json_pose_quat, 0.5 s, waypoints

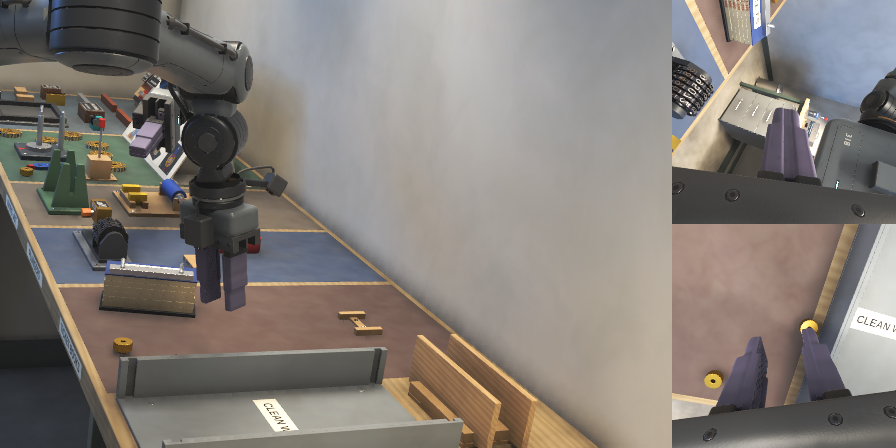R 425 -333 106, 16 -4 -99, 44 -89 11, 34. L 413 97 187, -53 -77 -34, -20 -28 94, 0. Base. Camera -3 -1486 577, 43 86 -28, 90 -40 15
{"right": {"position": [0.425, -0.333, 0.106], "rotation": [0.039, 0.969, 0.232, 0.072], "gripper": 0.034}, "left": {"position": [0.413, 0.097, 0.187], "rotation": [0.548, 0.781, -0.246, -0.170], "gripper": 0.000}, "base": [0.000, 0.000, 0.000]}

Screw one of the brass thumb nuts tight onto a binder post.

{"right": {"position": [0.432, -0.376, 0.080], "rotation": [0.011, 0.914, 0.406, 0.017]}, "left": {"position": [0.413, 0.096, 0.187]}}
